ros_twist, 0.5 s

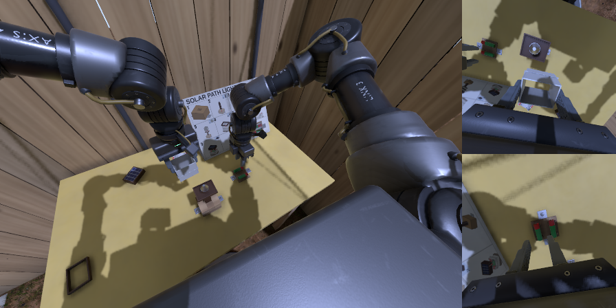R 477 -230 87, 0 0 -100, -100 -10 0, 34. L 441 -10 231, 0 0 -100, -17 99 0, 64. Base. Camera 120 -32 623, 58 -25 -77, -40 -92 0

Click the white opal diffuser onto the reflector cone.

right_twist: {linear: {x: 0.000, y: 0.000, z: 0.000}, angular: {x: 0.00, y: 0.00, z: 0.00}}
right_gripper: {position: 0.034}
left_twist: {linear: {x: -0.005, y: -0.016, z: 0.001}, angular: {x: 0.01, y: -0.01, z: -0.09}}
left_gripper: {position: 0.054}
cmd_vel: {linear: {x: 0.000, y: 0.000}, angular: {z: 0.000}}
